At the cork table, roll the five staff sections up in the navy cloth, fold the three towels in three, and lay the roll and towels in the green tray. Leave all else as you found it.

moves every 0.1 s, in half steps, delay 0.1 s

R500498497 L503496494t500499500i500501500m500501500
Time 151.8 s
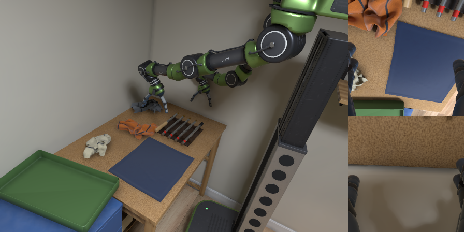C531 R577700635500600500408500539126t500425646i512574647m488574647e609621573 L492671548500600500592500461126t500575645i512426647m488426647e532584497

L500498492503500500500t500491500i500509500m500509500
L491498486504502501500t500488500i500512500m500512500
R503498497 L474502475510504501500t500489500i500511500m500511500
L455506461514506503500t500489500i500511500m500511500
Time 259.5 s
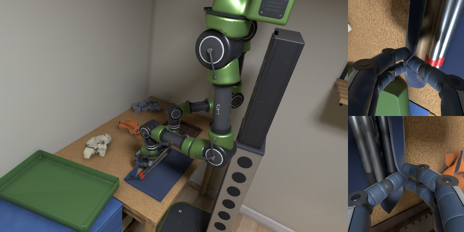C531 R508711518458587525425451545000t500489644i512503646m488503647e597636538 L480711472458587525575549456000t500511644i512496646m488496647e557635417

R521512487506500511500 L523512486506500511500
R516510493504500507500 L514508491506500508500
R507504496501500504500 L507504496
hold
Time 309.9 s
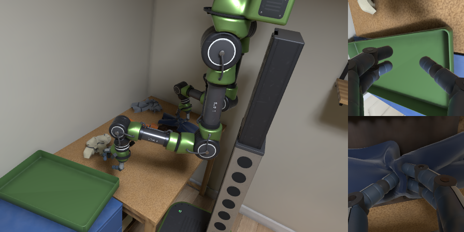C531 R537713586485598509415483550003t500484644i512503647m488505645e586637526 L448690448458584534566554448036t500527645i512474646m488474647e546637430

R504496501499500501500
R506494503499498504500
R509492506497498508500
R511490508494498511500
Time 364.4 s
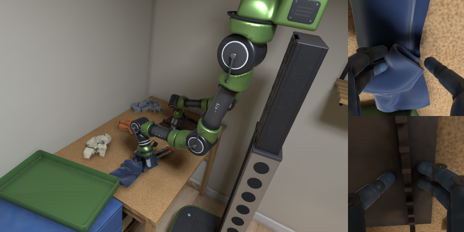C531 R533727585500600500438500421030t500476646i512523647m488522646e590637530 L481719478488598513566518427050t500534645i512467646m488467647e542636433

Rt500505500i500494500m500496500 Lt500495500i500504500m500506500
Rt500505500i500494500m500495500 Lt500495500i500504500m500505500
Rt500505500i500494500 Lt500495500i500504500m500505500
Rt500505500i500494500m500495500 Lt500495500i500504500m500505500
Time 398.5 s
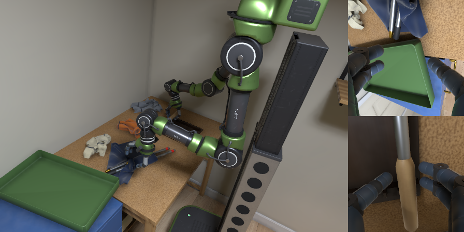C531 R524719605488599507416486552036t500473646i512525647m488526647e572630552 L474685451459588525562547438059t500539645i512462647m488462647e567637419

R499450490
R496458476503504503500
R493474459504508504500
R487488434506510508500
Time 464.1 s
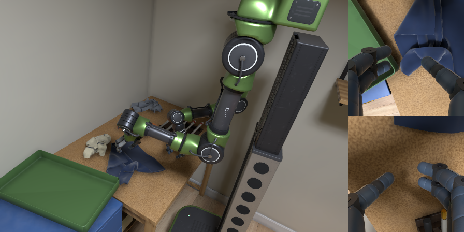C531 R524713497486598511423482561031t500475645i512524647m488524647e600638526 L461686468464591522583521551039t500528646i512472647m488473647e551638425

R486506486497508497500 L497534497483530494500t500495498i500506499m500504499
R486504489497508497500 L500532497484532493500t500498500i500502500m500502500
R487504490497508497500 L500532497484530496500t500494498i500504499m500504499
R487504490497508497500 L500532497486530497500t500501500i500499500m500500501
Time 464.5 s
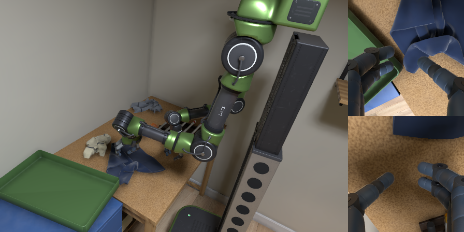C531 R521715495489599510426485566031t500475645i512524647m488524647e595638525 L461693468471594519593522530031t500524645i512476646m488476646e543637427

R486504489497508497500 L501530499486530500500t500501500i500499500m500500501
R486506489497508497500 L501530499487530501500t500502501i500499501m500499500
R486506489499510499500 L501532499486528503500
R486506489499510499500 L499532499486528503500
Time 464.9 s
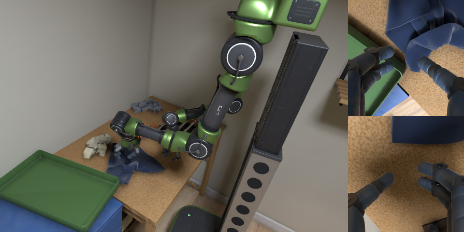C531 R519715493491599509429487569031t500475645i512524647m488524647e593638524 L460698467474595517596524514032t500525645i512476647m488476647e540637428

R486506486497508497500 L499534499486530500500
R484508485497508497500 L500536497484532499500
R480510483496510499500 L499540496484532496500
R479510482496512499500 L497544494486530492500
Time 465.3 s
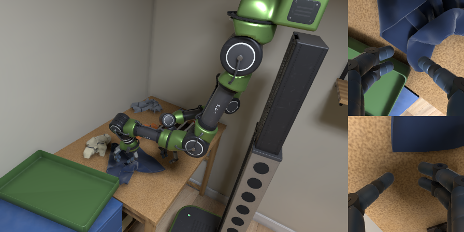C531 R516717490493599508433489573031t500475645i512524647m488524647e589637523 L460704467476596513597524494032t500525645i512476647m488476646e537636430

R477514480494512497500 L496548493486528486500
R474516477494514497500 L494550492483528480500
R474518477497512497500 L491550492481528473500
R474514477497512497500 L491546492481524470500
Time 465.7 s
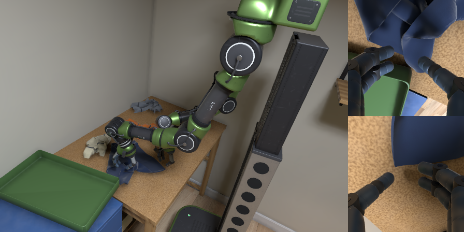C531 R512720487495600506438492578031t500475645i512524647m488524647e583637521 L459713466487599507596514476032t500525645i512476647m488476646e529634434

R482512482 L493534493486518475500
R489508489497506500500 L497520494490512484500
R496504493 L501508496
hold
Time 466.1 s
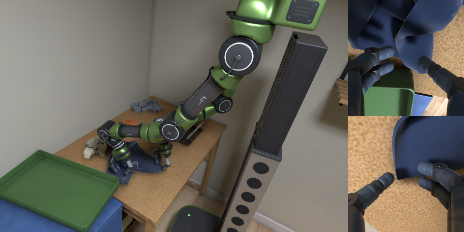C531 R508722484497600505442494581031t500475645i512524647m488524647e578635520 L458719464501600500594499465032t500525645i512476647m488476646e514627440

hold
L503498500500500500500
hold
hold
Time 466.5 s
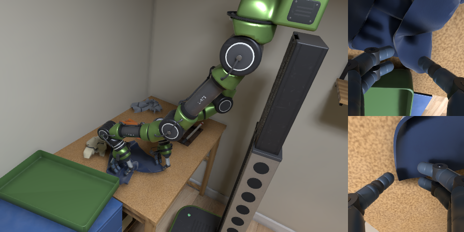C531 R508722484496600505442494581031t500475645i512524647m488524647e578635519 L458719464502600499593498464032t500525645i512476647m488476646e513627441

R503502500 L499502501
R504504499 L497504503
R504510496 L494510506499500499500
R503514494 L493516507
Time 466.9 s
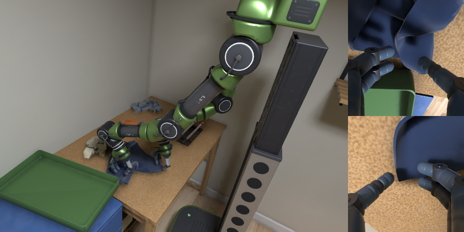C531 R508723483496600505442494581031t500475645i512524647m488524647e578635519 L457720464502600499593498465032t500525645i512476647m488476646e511625442

R501520493 L493522507
R501524496 L494526506500500497500
R503524497 L497528503
R503520500500500500500 L500524500
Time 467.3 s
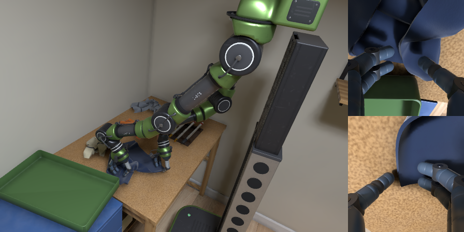C531 R508727483496600505442494581031t500475645i512524647m488524647e576635519 L456725465503600499593496464032t500525645i512476647m488476646e503620445

R503514500 L503518500
R503510500 L504510499e436440527
Le446448523
hold
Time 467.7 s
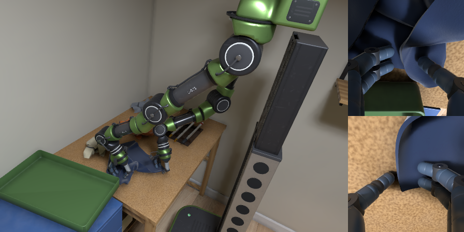C531 R508728482496600505442494582031t500475645i512524647m488524647e574634518 L456728465504600499593496464032t500525645i512476647m488476646e494611449

R501502501t500499501
hold
hold
hold
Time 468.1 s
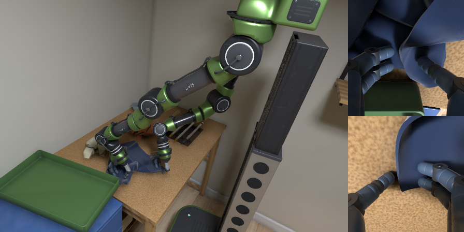C531 R508728482497600505442494582031t500475645i512524647m488524647e574634518 L456728465504600499593496464032t500525645i512476647m488476646e492609450

R500502503t500505500i500495500m500495500 L506498500t500495500i500506500m500505500e523528491
R499502504 L508498497e541546484
R497504508i500495500m500495500 L513498496t500495500i500506500e547550481
R497504508t500505500i500495500m500494500 L513498496500500500500t500495500i500506500m500505500e538536484
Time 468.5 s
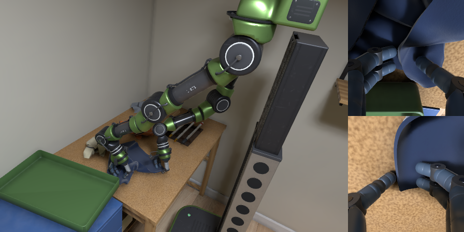C531 R508728483497600505442494581025t500478646i512520647m488520647e574634518 L457728465504600499593496464024t500521646i512481647m488480646e498615447

R497502508t500505500i500495500m500494500 L513498496t500495500i500506500m500505500
R496504510t500505500i500495500m500494500 L511498497t500495500i500506499m500505500
R496504510t500506500i500495500m500494500 L511498497t500495500i500506499m500505500
R497502508t500506500i500495500m500494500 L508498497t500495500i500506500m500505500
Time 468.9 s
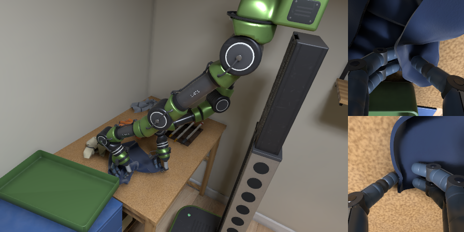C531 R507728484497600505442494581016t500482646i512515647m488515647e574634518 L458728464504600499593496465013t500515645i512486647m488485647e502618446

R499504507i500495500m500494500 L508498497t500495500i500505500m500505500
Rt500506499i500495500m500494499 Lt500495500i500505500m500505500
Rt500507499i500495500m500494499 Lt500495500i500506500m500505500
Ri500494500m500494500 Lt500495500i500506500m500505500
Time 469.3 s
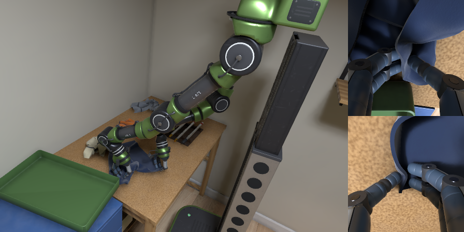C531 R506728485496600505442494581007t500486646i512511647m488510647e573634518 L459727464504600499593496464003t500510646i512491647m488489647e504621445

Rt500501500i500494500m500494500 Lt500494500i500507499m500506500
Rt500498500i500493499m500494499 Lt500498499i500508498m500507499
Rt500505498i500495498m500495498 Lm500508498
Rt500514494i500490495m500490495 Lt500493497i500506497m500505497
Rt500521490i500485492m500485492 Lt500484493i500511494m500510495
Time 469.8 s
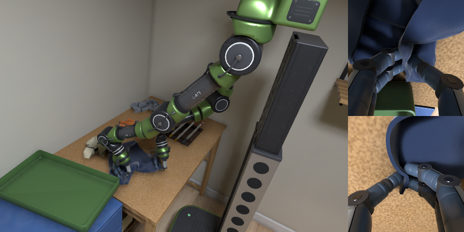C531 R506728485496600505442493582000t500489645i512506647m488506647e573634519 L459727464504600499593496464000t500511647i512494648m488493648e504621445

Rt500521489i500484492m500484492 Lt500477488i500517491m500516492
Lt500475486i500519490m500519491
Lt500476487m500518491
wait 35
R506496503 L504494499
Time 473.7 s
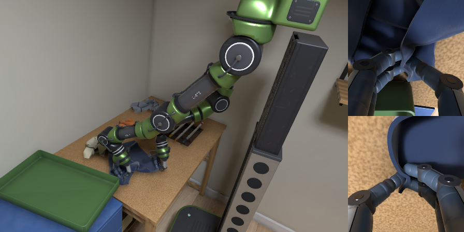C531 R506728485496600505442494581000t500492645i512505646m488506646e573634518 L459727464504600499593496464000t500508646i512495647m488494647e505621445

R506488508501498501500 L507486499500502503500
R507470518503494503500 L513472499501502507500
R507454530506490503500 L517458500504504513500
R506440540509488506500 L521444498509504520500
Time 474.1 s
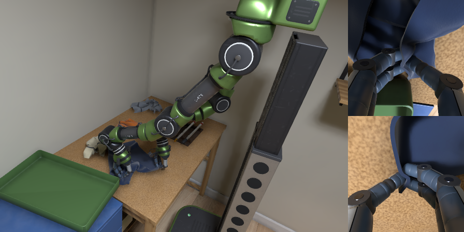C531 R507725488495600506440492580000t500492644i512505646m488505646e577635520 L460724464501600500593499463000t500508646i512495647m488494647e514627441

R504434547510488507500 L521436498510506527500
R504432552510486510500 L518434501513506530500
R503432557510486510500 L513434504513506532500
R502434561511484511500 L509436506513508530500
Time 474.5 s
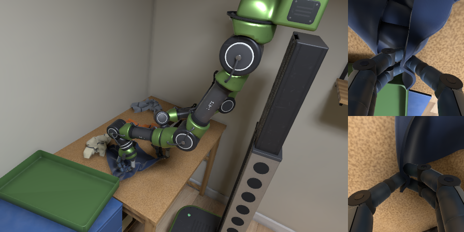C531 R507713496489599511434485574000t500492644i512505646m488505646e584637522 L463713464485599507591517461000t500508646i512495647m488494647e532634434

R500438565513484510500 L507438507513508527500
R500440568514484511500 L507438507511508523500
R498440568513486513500 L507438507511506523500
R497440565513486513500 L506438508509508523500
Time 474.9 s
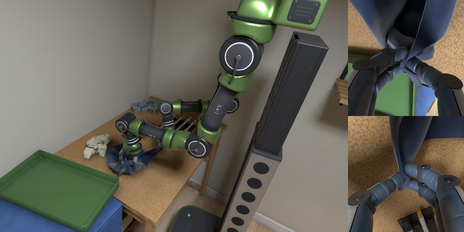C531 R507704506482597516430476567000t500492644i512505646m488505646e588637524 L463704465472595514586531459000t500507646i512495647m488493647e541636430

R495438562513486513500 L504438507509508523500
R493436558513488515500 L503436506509506520500
R489432554511490520500 L500434506509504520500
R489430551513492524500 L499430507511504520500
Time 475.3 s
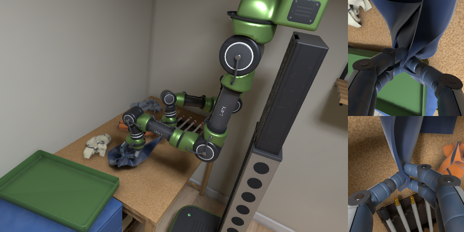C531 R505691518471593521427464559000t500492644i512505646m488505646e594638525 L463691467460589521579545458000t500507645i512495647m488493647e549637426

R487428547513492527500 L494428509511504523500
R486426545511492528500 L492426509511504523500
R485426544511492528500 L487424510511504523500
R483424543511492528500 L486422511511504523500
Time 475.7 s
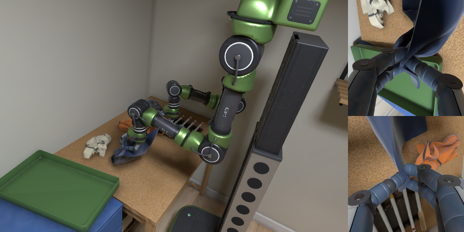C531 R502680525457587524431451553000t500492644i512505646m488505646e599638526 L461680468451583527572556459000t500507645i512495647m488493647e553638424

R483424540514492528500 L483422511511504523500
R482422535516492527500 L483420511511504523500
R483420531516492527500 L484420510513502521500
R483420528514496525500 L486420509513502521500
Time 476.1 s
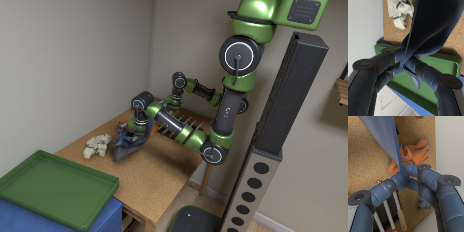C531 R499667532443577528438437546000t500493644i512505646m488505646e602637526 L458667471441574533563567461000t500507645i512495647m488493647e555638424

R483418526514498525500 L486418509513500521500
R483418523514500525500 L487416510513500521500
R483418520514500525500 L489418509511500520500
R486424517514500523500 L489422506511500520500
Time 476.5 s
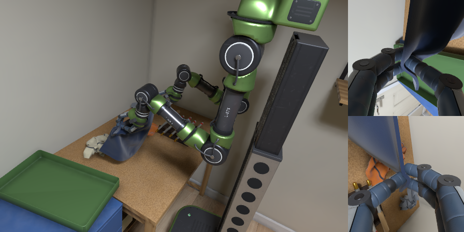C531 R495651537430563534449423538000t500493644i512505646m488506646e603637526 L455651473432562539553578467000t500507645i512495647m488493647e555638424

R489430514511500520500 L490432504510500518500
R492448511509500514500 L492446503509500514500
R496464507507502510500 L494464503
R499480504 L497480500503500506500
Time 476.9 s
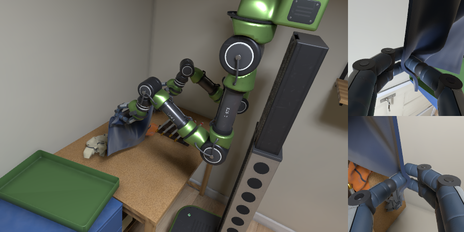C531 R492642539425555537456417534000t500493644i512505646m488506646e602637526 L454641474428555542547584471000t500507645i512494647m488493647e555638424

hold
hold
hold
hold
